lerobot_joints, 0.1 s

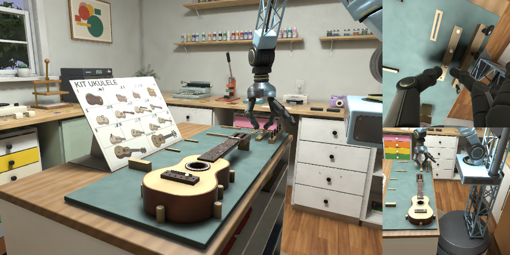R joints -4 30 -34 132 28 29 113, 454 -202 75, -7 -1 -100, -96 -26 7, 15, tips 0 -21 176, 30 124 157, 0 18 178, -30 122 159. Torso joints 541. Base. Camera 197 908 307, 46 -86 -22, -88 -47 1
{"j1.pos": -4.4, "j2.pos": 29.8, "j3.pos": -33.8, "j4.pos": 132.0, "j5.pos": 28.3, "j6.pos": 29.4, "j7.pos": 113.0, "grip.pos": 10, "thumb_x.pos": 0.0, "thumb_y.pos": -20.7, "thumb_z.pos": 175.7, "index_x.pos": 30.3, "index_y.pos": 124.3, "index_z.pos": 156.8, "middle_x.pos": 0.0, "middle_y.pos": 17.6, "middle_z.pos": 178.5, "ring_x.pos": -30.3, "ring_y.pos": 122.3, "ring_z.pos": 159.1, "t1.pos": 541.5, "forward.pos": 0.0, "left.pos": 0.0, "turn_left.pos": 0.0}

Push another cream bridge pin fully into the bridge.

{"j1.pos": -3.1, "j2.pos": 30.9, "j3.pos": -32.2, "j4.pos": 132.5, "j5.pos": 30.0, "j6.pos": 27.2, "j7.pos": 111.6, "grip.pos": 10, "thumb_x.pos": 0.0, "thumb_y.pos": -20.8, "thumb_z.pos": 175.7, "index_x.pos": 30.3, "index_y.pos": 123.9, "index_z.pos": 157.3, "middle_x.pos": 0.0, "middle_y.pos": 17.5, "middle_z.pos": 178.5, "ring_x.pos": -30.3, "ring_y.pos": 125.5, "ring_z.pos": 156.0, "t1.pos": 541.6, "forward.pos": 0.0, "left.pos": 0.0, "turn_left.pos": 0.0}
